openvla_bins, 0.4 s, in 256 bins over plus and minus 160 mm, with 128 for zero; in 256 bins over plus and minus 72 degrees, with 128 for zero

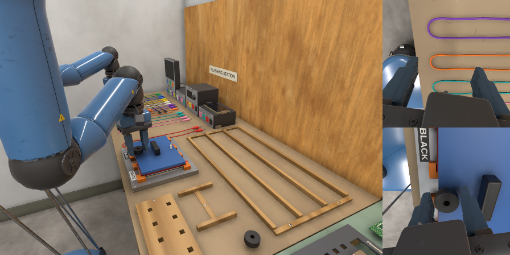R -172 69 701, 2 91 41, 80 -26 54, 39. L -368 -129 1089, 2 91 42, 97 -12 20, 76. Base. Camera 405, -2 -91 -42

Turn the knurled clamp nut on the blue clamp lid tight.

128 129 129 127 45 90 105 128 128 128 128 128 128 207 128 128 128
